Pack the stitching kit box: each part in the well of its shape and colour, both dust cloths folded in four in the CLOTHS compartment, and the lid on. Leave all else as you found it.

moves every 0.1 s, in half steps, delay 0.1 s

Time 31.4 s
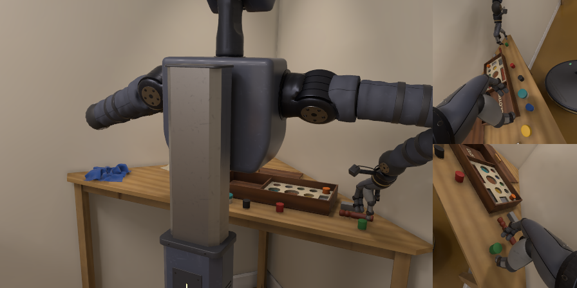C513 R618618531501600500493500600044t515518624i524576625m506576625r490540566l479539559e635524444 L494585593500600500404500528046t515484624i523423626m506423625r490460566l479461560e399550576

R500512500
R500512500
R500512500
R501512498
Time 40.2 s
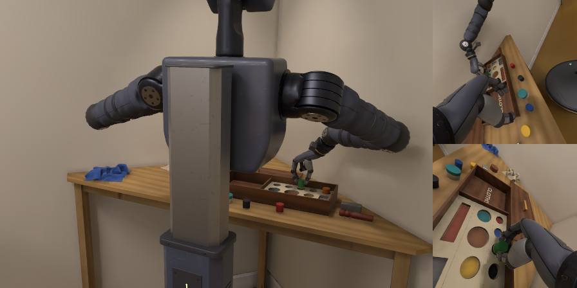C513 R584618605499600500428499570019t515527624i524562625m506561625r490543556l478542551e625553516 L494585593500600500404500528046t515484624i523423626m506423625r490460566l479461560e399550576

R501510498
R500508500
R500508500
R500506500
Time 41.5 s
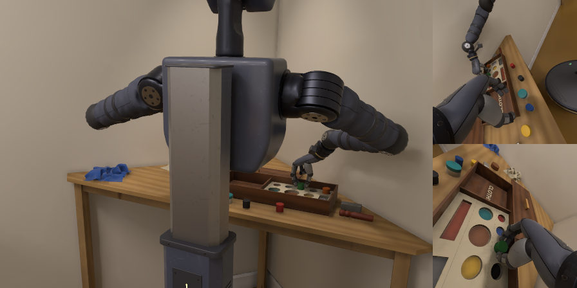C513 R584621605499600500428499570023t515525624i524564625m506563626r490543556l478542551e624555516 L494585593500600500404500528046t515484624i523423626m506423625r490460566l479461560e399550576

hold
Rt500499500i500502500m500502500r500500501
Rt500502500i500502500m500503500r500498503l500500503
Rt500502500r500498506l500499504
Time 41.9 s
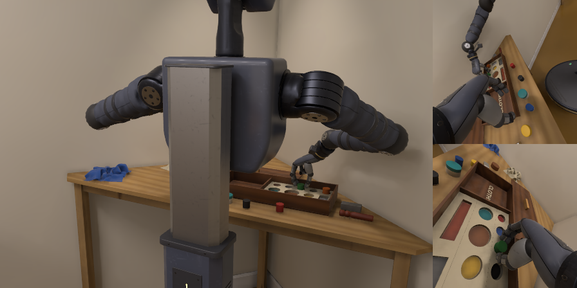C513 R584621605499600500428499570028t515524624i524568626m506567626r490542557l478542552e624555516 L494585593500600500404500528046t515484624i523423626m506423625r490460566l479461560e399550576

Rr500499504l501498506
Rl500499503
Rr500500502
Rl500500502
Rr500500502
Rr500500502
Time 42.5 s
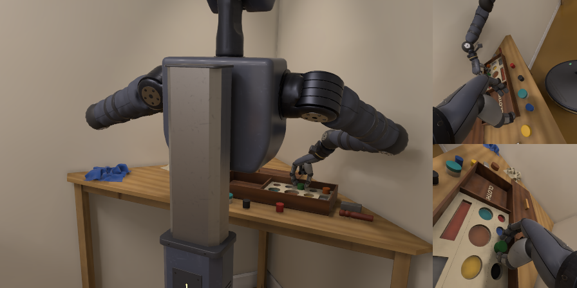C513 R584621605499600500428499570029t515525624i524568626m506568626r490541563l478540558e624555516 L494585593500600500404500528046t515484624i523423626m506423625r490460566l479461560e399550576

R500496500r500500502
R500488500r500500502l500499501
R500476500
R501464498l501499501
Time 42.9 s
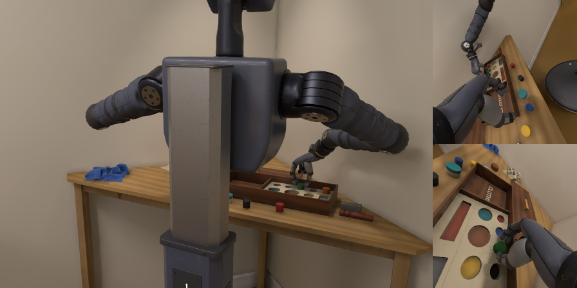C513 R584618605499600500428499570028t515525624i524568626m506568626r490540565l478539559e625554516 L494585593500600500404500528046t515484624i523423626m506423625r490460566l479461560e399550576

R497456493t500499500m500501500
R490456486500498500500
R483466473500496500500t500498500i499502500m500502500
R475480460500494500500e517484480
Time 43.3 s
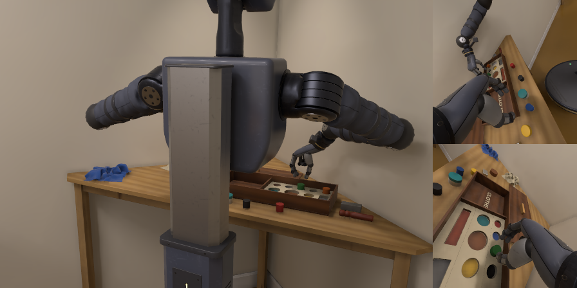C513 R583610603499600501428499569030t515524624i524569626m506569626r490540566l479539560e627551514 L494585593500600500404500528046t515484624i523423626m506423625r490460566l479461560e399550576

R468490452500490500500t500498500i500502500m500502500
R466496448500490500500
R464500444498490499500t500498500i500502500m500502500
R464498444498490499500
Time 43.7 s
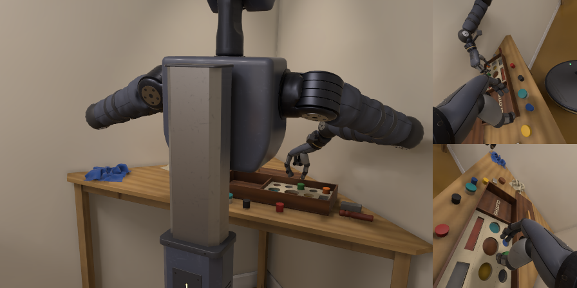C513 R575608591500600501422500563034t515522624i524571626m506572626r490540566l479539560e631548508 L494585593500600500404500528046t515484624i523423626m506423625r490460566l479461560e399550576

R465498446499492502500t500498500i500502500m500502500
R464500444499492502500
R464500444500490500500t501498500i500502500m500502500
R465498446500490500500
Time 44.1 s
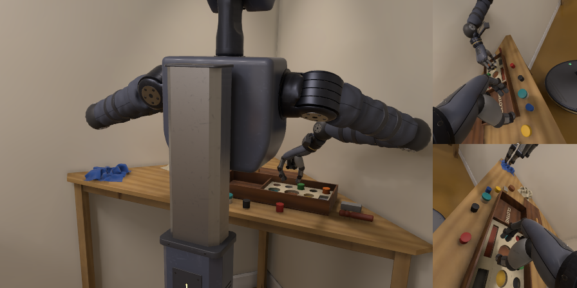C513 R568608580500600500419500558038t514520624i524573626m506574626r490540566l479539560e633549504 L494585593500600500404500528046t515484624i523423626m506423625r490460566l479461560e399550576

R465500446500490500500t500498500i500502500m500502500e506498485
R464502447498490499500t500498500e507496487
R469508453500492500500t500498500i500502500
R475520463499494502500
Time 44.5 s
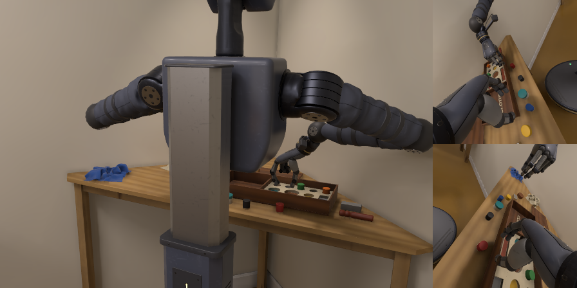C513 R559608567501600501414500552042t515518624i524575626m506576626r490540566l479539560e634549499 L494584593500600500404500528046t515484624i523423626m506423625r490460566l479461560e399550576

R483532476499496502500
R494540488
R498538496
R498526499
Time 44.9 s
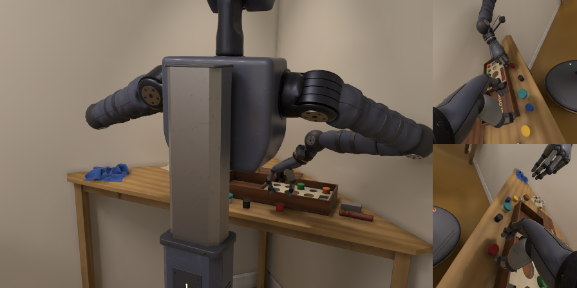C513 R557615564500600500414500550044t515518624i524576626m506576626r490540566l479539560e633552498 L494585593500600500404500528046t515484624i523423626m506423625r490460566l479461560e399550576

R498514499
R500506500
hold
hold
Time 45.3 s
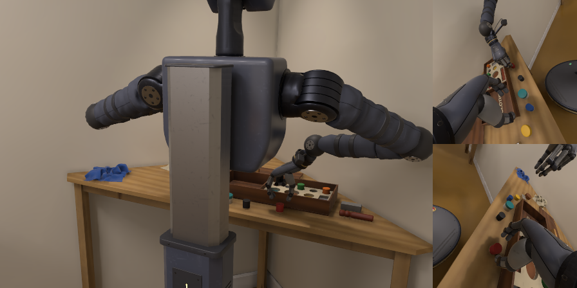C513 R557618564500600500414500550044t515518624i524576626m506576626r490540566l479539560e633554497 L494585593500600500404500528046t515484624i523423626m506423625r490460566l479461560e399550576

hold
R500502500
R500506500
R500510500
R500512500498498499500
R500512500
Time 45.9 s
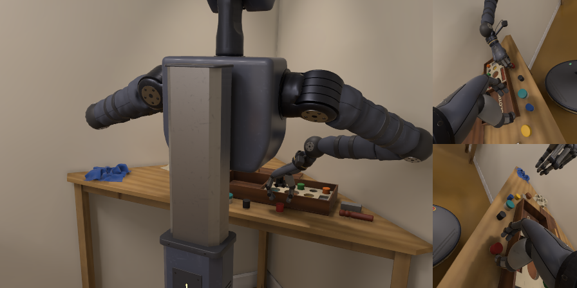C513 R557620564500600500413500550044t515518624i524576626m506576626r490540566l479539560e632554498 L494585593500600500404500528046t515484624i523423626m506423625r490460566l479461560e399550576

R502512501
R500514500
R500514500
R500512500
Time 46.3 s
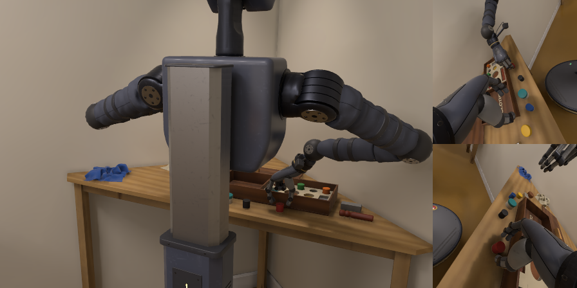C513 R557623564500600500413501550044t515518624i524576626m506576626r490540566l479539560e632556498 L494585593500600500404500528046t515484624i523423626m506423625r490460566l479461560e399550576

R500510500
R500510500
R500508500
R500504500
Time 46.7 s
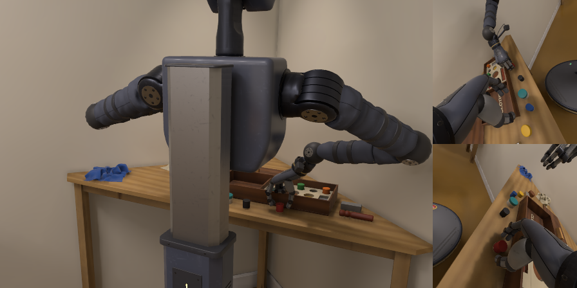C513 R557625564500600500413501550044t515518624i524576626m506576626r490540566l479539560e631557498 L494585593500600500404500528046t515484624i523423626m506423625r490460566l479461560e399550576

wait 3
Rt500505500i500494500m500494500
hold
Rt500505500i500494500m500494500
Rt500504500i500494500m500494500
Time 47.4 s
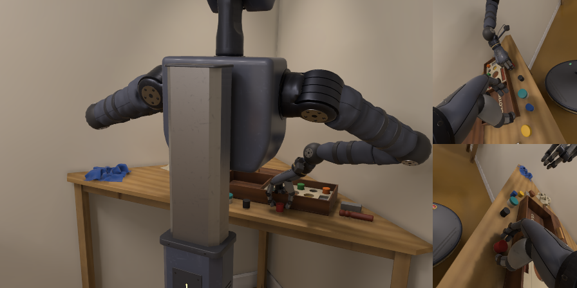C513 R557625564500600500413500550036t515521624i524572626m506571626r490540566l479539560e631557498 L494585593500600500404500528046t515484624i523423626m506423625r490460566l479461560e399550576

Rt500504500i500494500m500494500
Rt500504500i500494500m500494500
Rt500504500i500494500m500494500
Rt500501500i500494499m500494499
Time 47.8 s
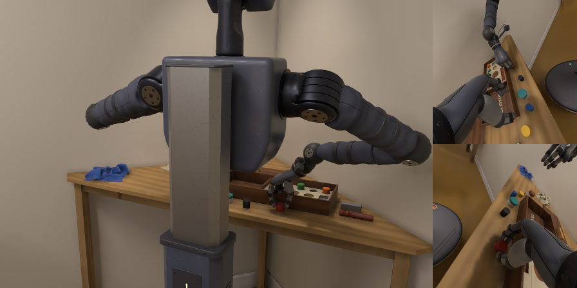C513 R557625564500600500413500550024t515525624i524565626m506564626r490540566l479539560e631557498 L494585593500600500404500528046t515484624i523423626m506423625r490460566l479461560e399550576

Rt500503499i500498499m500498499
Rt501509498i499497499m500497498r500500499l500500498
Rt501516496i499496498m500496497r500500497l500500497
Rt501516496i499494498m500494497l501500497
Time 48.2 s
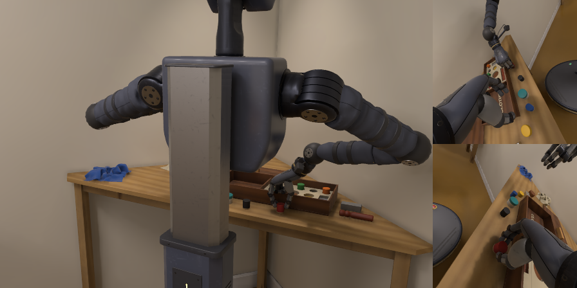C513 R557625564500600500413500550021t515526624i524563625m506562625r490540565l479539559e631557498 L494585593500600500404500528046t515484624i523423626m506423625r490460566l479461560e399550576

Ri499492498m500493497r500500497l501501497
Rr500500497
Rl500500498
Rr500500497l500500498
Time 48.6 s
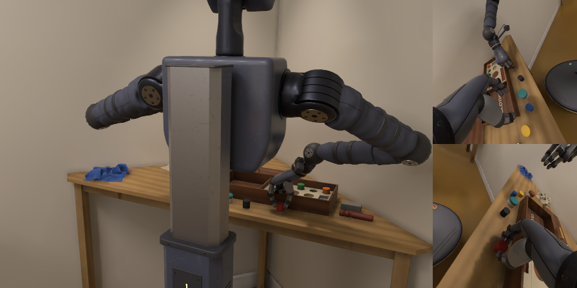C513 R557625564500600500413500550020t515528624i524562626m507562625r490540562l479540555e631557498 L494585593500600500404500528046t515484624i523423626m506423625r490460566l479461560e399550576

hold
Rr500501497l500501498
hold
R500496500
R500490500r499501498l500501499
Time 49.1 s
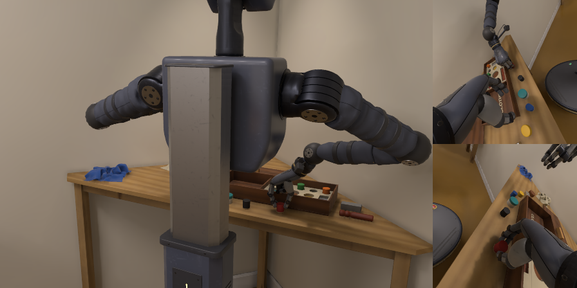C513 R557625564500600500413501550020t515527624i524562626m507562625r490541558l479540552e631557498 L494585593500600500404500528046t515484624i523423626m506423625r490460566l479461560e399550576

R500480500
R500466500
R500454500
R500446500
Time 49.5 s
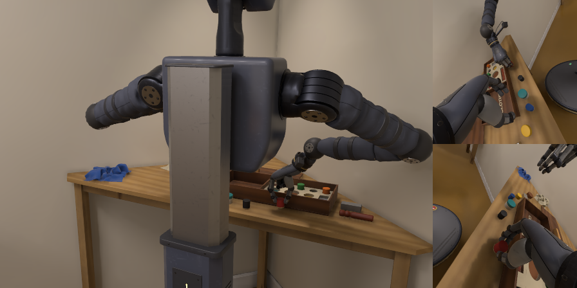C513 R557619564500600500413500550020t515527624i524562626m507562625r490542556l478541551e632555498 L494585593500600500404500528046t515484624i523423626m506423625r490460566l479461560e399550576

R500444500
R500444503e511468508
R502452511e507474515
R501462523
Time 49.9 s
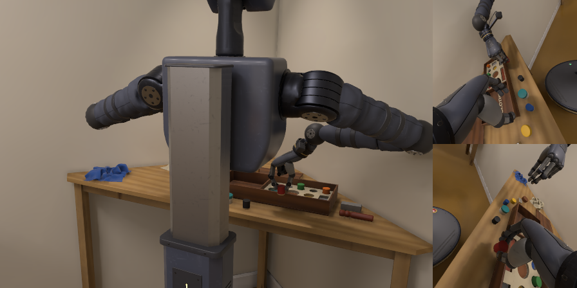C513 R557607565500600500413500550020t515527624i524562626m507562625r490542556l478541551e634550499 L494585593500600500404500528046t515484624i523423626m506423625r490460566l479461560e399550576

R502476536
R505488548
R508496555
R505498558
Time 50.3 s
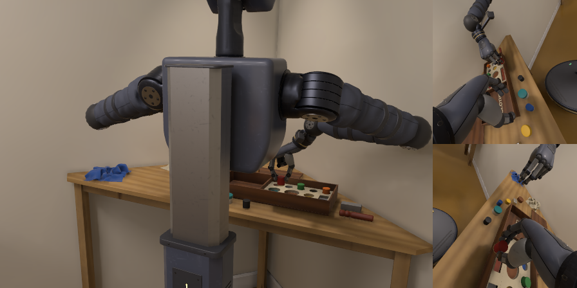C513 R558603575500600500413501550020t515527624i524562626m507562625r490542556l478541551e632548506 L494584593500600500404500528046t515484624i523423626m506423625r490460566l479461560e399550576

R505500558
R505500558
R507500559
R507500559
